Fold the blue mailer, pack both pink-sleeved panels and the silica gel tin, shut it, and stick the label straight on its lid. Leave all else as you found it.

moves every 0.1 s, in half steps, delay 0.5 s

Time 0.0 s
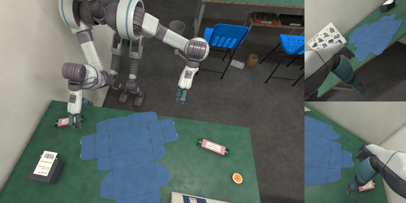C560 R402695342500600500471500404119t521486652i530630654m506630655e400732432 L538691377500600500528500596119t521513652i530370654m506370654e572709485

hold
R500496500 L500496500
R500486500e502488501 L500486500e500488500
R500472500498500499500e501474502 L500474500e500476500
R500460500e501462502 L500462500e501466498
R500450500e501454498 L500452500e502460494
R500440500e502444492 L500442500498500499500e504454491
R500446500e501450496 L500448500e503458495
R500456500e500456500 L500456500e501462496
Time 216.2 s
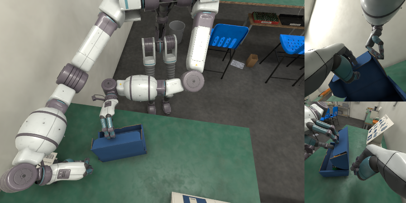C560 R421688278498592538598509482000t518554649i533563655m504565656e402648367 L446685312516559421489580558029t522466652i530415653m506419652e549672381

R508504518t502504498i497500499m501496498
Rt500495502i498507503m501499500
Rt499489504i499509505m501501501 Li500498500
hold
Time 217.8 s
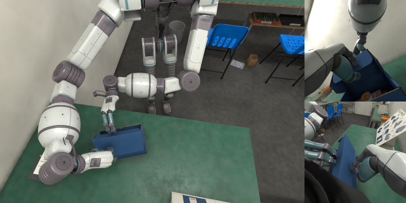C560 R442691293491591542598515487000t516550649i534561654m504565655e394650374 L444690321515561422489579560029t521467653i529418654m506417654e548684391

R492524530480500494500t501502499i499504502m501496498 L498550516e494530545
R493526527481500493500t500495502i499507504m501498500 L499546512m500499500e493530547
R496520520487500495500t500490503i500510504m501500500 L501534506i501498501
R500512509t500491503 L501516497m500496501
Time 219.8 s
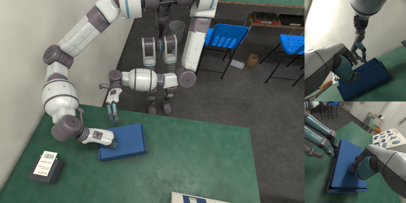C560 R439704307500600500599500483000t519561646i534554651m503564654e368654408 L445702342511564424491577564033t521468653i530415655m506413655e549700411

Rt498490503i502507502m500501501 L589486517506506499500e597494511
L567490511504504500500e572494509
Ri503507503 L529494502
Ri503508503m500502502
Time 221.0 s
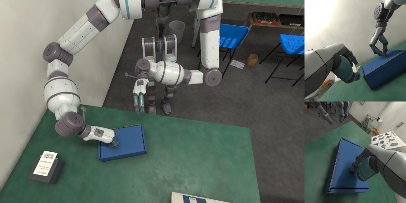C560 R439708308502600493599497483000t518557647i533558653m504563654e366655413 L479695351503571429497571571034t521469653i530415655m505414654e589701413

Rt501505500i501503502m500501501
Rt503517496i500496499m501497499
Rt505527491i499489495m501493497e511528506
Rt504521492i499492495m501494497e525552511
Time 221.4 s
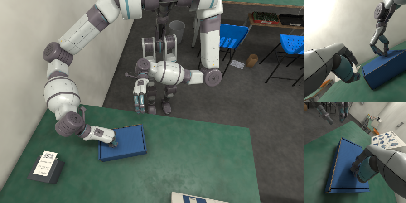C560 R439707308501600493599497483000t516550648i533558653m504563654e366655413 L479695351503571429497571571034t521469653i530415655m505414654e589701413

Rt503510496i498499499m500497499e534562511
Rt502500500i498505502m501500501e538562511
Rt501493502i499509504m500502502e544564509
R499516498501500502500t501491503i500509504m500502502e547566507
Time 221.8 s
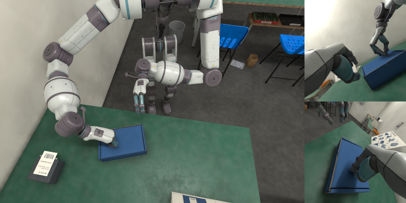C560 R439708308502600493599497483000t517555648i534555652m504563653e367656413 L479694351503571429497571571034t521469653i530415655m505414654e589701413

Rt501492502e551564506
Rt501493502i502508503e554564504
Rt501493502m499502502e558562502
Rm499503502e562560501
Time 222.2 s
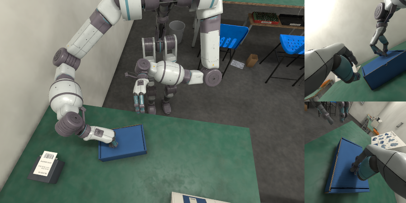C560 R439708308502600493599497483000t518557648i532557653m504564654e374669415 L479694351503571429497571571034t521469653i530415655m505414654e589701413

R502516499t500493502i503509503e565556499
Re552542498
hold
Rt500494501
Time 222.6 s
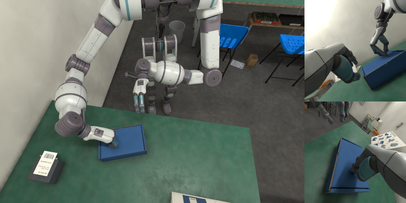C560 R439708308502600492599497484000t517554648i532557653m504563654e385682416 L479695351503571429497571571034t521469653i530415655m505414654e589701413

Ri503510503
hold
hold
R497494499498506495500 L502502479506512495500t500497500i500504499m500502500
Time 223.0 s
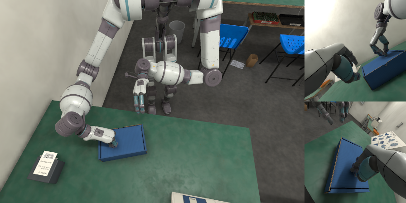C560 R439708308501600493599497483000t517553648i532557653m504563654e394689415 L479694351503571429497571571034t521469653i530415655m505414654e589701413

R496472502494512492500t501509497i502502501m500500501 L503500459515524489500t500495500i500506499m500504500
R496454500491514489500t503521493i500492496m501494497e503510521 L506496451517528490500i500506500e552456459
R490452502491514489500t504522492i499489494m502491495e504510523 L506496455517530490500t500496500m500504500
R469462510490518487500t503509497i499498497m501499498e499514536 L504498456519530489500t500496500i500504500m500504500
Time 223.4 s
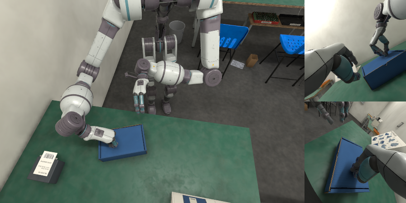C560 R439708308501600493599498483000t516548649i532557653m504563653e394689415 L479694351503571429497571571034t521469653i530415655m505414654e589701413

R444470512488522483500t502486503i500520504m501515502 L504496454519530489500t500496500i500505500m500504500
R422486516486524480500t500472505i501531505m500516501 L502498455517530490500t500496500i500505500m500504500
R409492517485524481500t500471505i502529505m499515501 L504496454517530490500t500496500i500505500m500504500
R406498521485524482500t500480503i500518501m501512500 L504498454520530491500t500496500i500505500m500504500e538434454
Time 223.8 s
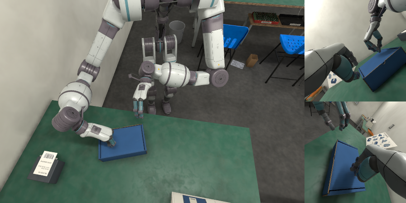C560 R439701308507599487597490476000t517556646i534556653m504564654e394691418 L479695343497577436514563576025t521465653i530420655m505418654e596696408

R405500519485526482500t501492501i499507499 L505496452518528492500t500496500i500505500m500504500e535426451
R405502519485526482500t502498501i498502499e522526554 L503498453517530490500t500496500i500505500m500504500
R405500519485524482500i497500499m501501499e525524546 L503498453519530489500t500496500i500506500m500504500
R406500521485524482500t501501501e524522539 L504498454520530491500t500496500i500505500m500505500
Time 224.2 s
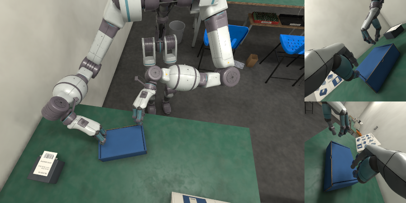C560 R426695310516596476589476462015t518541650i535576656m504577655e393694428 L480695334492585448536551578016t522460653i530425655m505423654e606685399

R406500521485526482500t501501501i497500500 L502496455520530491500t500496500m500505500
R406500521485526482500i498500500 L501498453519528489500t500496500m500505500
R407498518485524482500 L502496451517528490500t500495500m500505500
R411502516485524482500 L501498453517530490500t500493498i499506498m500502499
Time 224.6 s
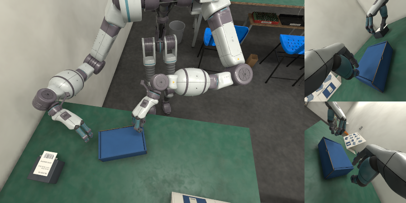C560 R406694314524589462577459451038t519529652i534587656m505587655e396699441 L480695325490592461556538574006t522456653i530431655m505427654e612670389

R415506512485526482500t501501500i499499499m500499500 L501496453519530489500t502483494i499512495m501504498
R427516503485526482500 L501496453519528489500t502483494m501504498e473424460
R439526491485526482500 L501496453520528491500t502488496i500509496m500503499e466436463
R452540476485526482500 L501498453520528491500t501496499i500504499m500499501
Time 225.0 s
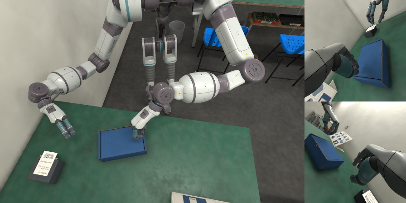C560 R386693318528581448560443444037t520530653i531587655m506586655e401704449 L480695316491597476573523564000t522452653i530435655m505433654e615654379

R466550463485526482500 L500498456517526490500t500500499i500502499
R480562450486524484500 L498498472510518493500
R489564448486524484500 L500500491504506498500i500502499
R500540465491516491500
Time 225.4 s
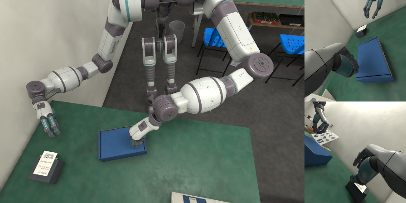C560 R369694319528570434540429442035t521530653i530585654m506585654e406707450 L481695307496599490587509548000t521448653i530436655m506437653e611638370

R505512487
hold
L498500501
hold
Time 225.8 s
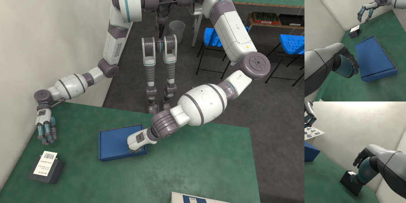C560 R361707309523557421517418445035t521530653i529585654m506585654e420712441 L481695300501600500594499534000t521450652i530435655m506436654e602631365

R501502497 Lm500499500
R499504487t500499500i500501500
R495512469t501502500i500499500m500499500
R492516458t500500501 Li500503499
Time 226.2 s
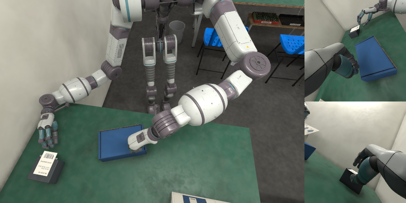C560 R361708307521556420514417446035t521530653i529585654m506585654e422713439 L481694300500600500594500535000t521450652i530435655m506436654e602631365

R492518458t500503500i500496500m500496500
R492512462t500504500i500496500m500496500 Lt501497500
R495506469t500502500i501500500m500499500 Li499502499
R497502479t501506499i500498499m500499499 Li499503499
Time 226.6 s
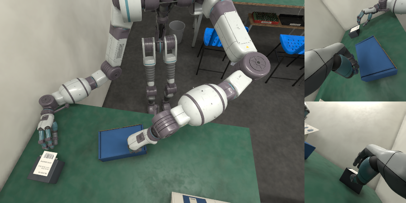C560 R361709304521556420515417446035t521530653i529586654m506585654e422712437 L481694300500600500594500535000t521450652i530435655m506435654e602631365

Rt500501500i500499500m500499500
Rt500501500i500499500 Li500503499
R500500500t500503499i500497500m500498500
Rt500501500i500500501m500498500 Lt501498499
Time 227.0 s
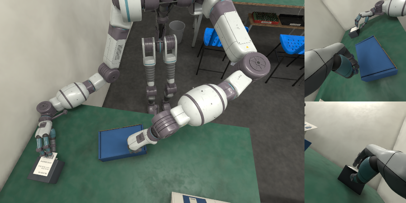C560 R359712296522556420514417446028t521533653i529582654m506581654e420710431 L481694300500600500594500535000t521450653i531435655m506435654e602631365

Rt500503500i500497500m500495500
Ri500497500
Rt500502501i500495500m500495500
Rt500503500i500496500m500495500
Rt500503500i500496500m500495500
Rt499504500i500495500m500495500
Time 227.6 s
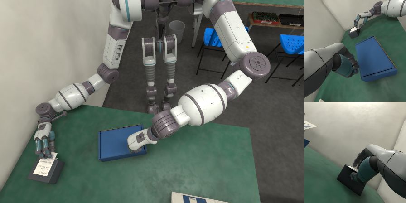C560 R359712294521556420514417446023t522537652i530580655m506579654e419709429 L481694300500600500594500535000t521449653i530435655m506435654e602631365

Rt499504500m500495500 Li500502499
Rt500504500i500495500m500500499
Rt500504500i500495500m500501499
Rt500504500i500495500
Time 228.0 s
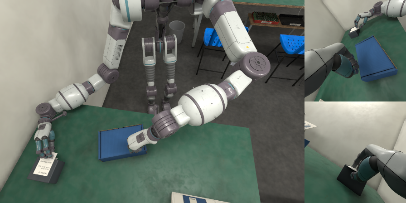C560 R359712294521556420514417446013t522540653i530575654m506572654e419709429 L481694300500600500594500535000t521450653i530435655m506435654e602631365

Rt500505500i500499500
Rt500501499i500497499
Rt500505498i500494498m500499500
R501502497t501509497i500491497m500497499
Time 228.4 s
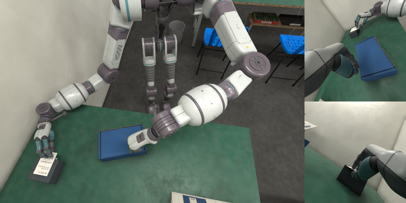C560 R359712294521556420515417446007t521544653i530570655m506571655e419709429 L481694300500600500594500535000t521450653i530435654m506435654e602631365

Rt501512497i500490497
hold
R502504499500500500500i499490496
Rt501508497m500498499
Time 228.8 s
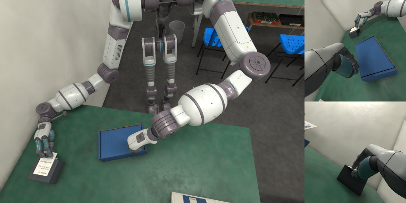C560 R359712294521556420514417446006t521545653i530570655m506572654e419709429 L481694300500600500594500535000t521449653i530435654m506435654e602631365

hold
R501502497
R501496502
R502486505502498499500t501507498i500489496
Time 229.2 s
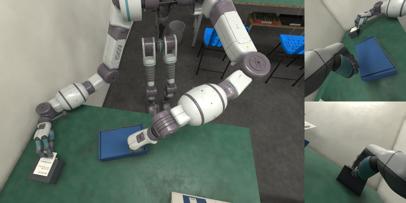C560 R359712295521556420514417446001t521548653i530570656m506570654e419709429 L481694300500600500594500535000t521449653i530435654m506435654e602631365

R502470510
R502456514501496497500t502506498
R500450515t502505499i500496499e492496506
R501446517501496497500t502503500i499498500e492496506
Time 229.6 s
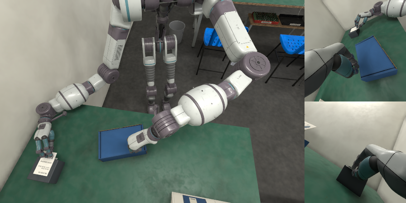C560 R359711294521555420514417446000t521549652i530569655m506569653e419709428 L481694300500600500594500535000t521449653i530435654m506435654e602631365

R504436524500494496500e487498515
R512430532500494496500
R542442534501494493500t502504498i500496498
R572460529501492493500t502505498i500495498
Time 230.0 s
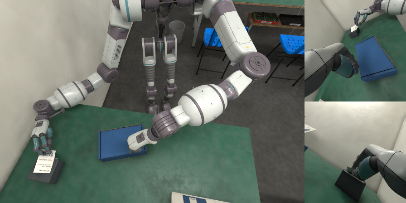C560 R359705297524556421514417446000t521549652i530565653m506569653e418709430 L481694300500600500594500535000t521449653i530435654m506435654e602631365

R593482521499492494500t502506498m500498499
R601494514499492494500t502507498i500495498
R603502510501492493500t502508498m501497499
R604500512501490493500i500494498 Lt501497499i499503499
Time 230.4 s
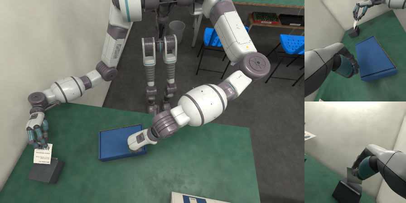C560 R364690303529556422513417445000t521549653i529565654m506569653e417710436 L481694300500600500594500535000t521449653i530435654m506435654e602631365

R602498513499492494500e542516538
R602500513499492494500m500497499e520512554 Lt501497500
R603500515501492493500e497504567
R603502515501492493500m500496499e486500570 Lt501498499
